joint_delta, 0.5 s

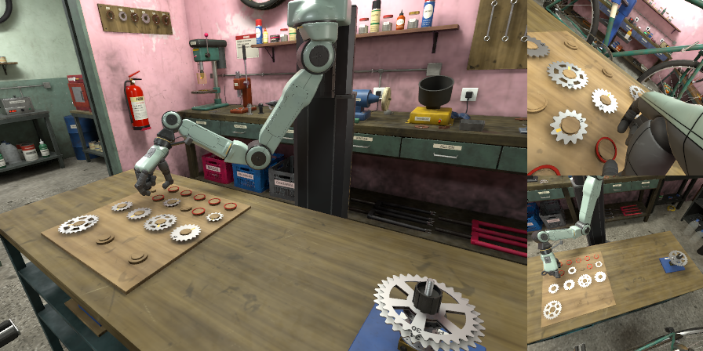R joints 65 27 95 28 -95 -41, 432 -493 37, 2 0 -100, 97 -26 2, 31, tips 21 22 130, 21 91 132, 8 52 90, -13 48 80. Torso joints 565. Base. Camera 1150 226 450, -86 -36 -37, -36 93 -5

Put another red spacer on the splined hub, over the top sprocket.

R496491492497517494501t500499501i500500500m500500500r500500500 B500500500
